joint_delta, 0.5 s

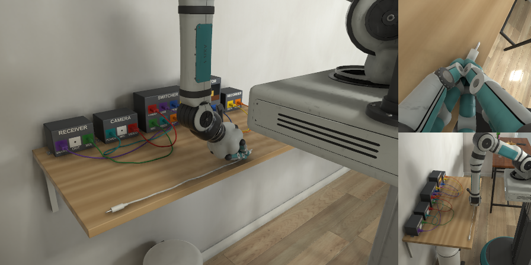R joints -28 53 126 113 -49 108, 384 -26 939, 6 -75 -66, -96 13 -23, 4, tips 0 -11 151, 8 -4 151, 11 5 152, 1 7 150, -4 -1 149. Torso joints 862. Base. Camera -161 588 1336, 71 -59 -38, -63 -77 1

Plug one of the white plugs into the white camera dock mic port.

R502479513505498490509t500522488i475510486m478480485r509479488l520506489 B500500500
